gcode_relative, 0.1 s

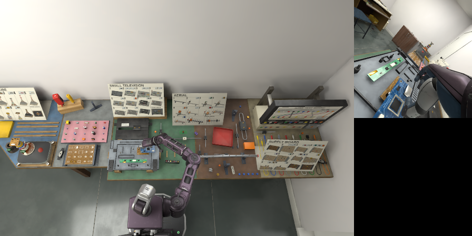R 498 61 896, 4 25 -97, -10 97 24, 26, tips 14 13 91, 13 66 91, 5 37 62, -9 34 55, -18 32 50. Base. Camera -23 -147 2472, 43 -2 -90, -1 -100 1

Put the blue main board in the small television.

G91 G1 X0.3 Y-2.3 Z0.1 A0.7 B0.3 C0.2 S26.1
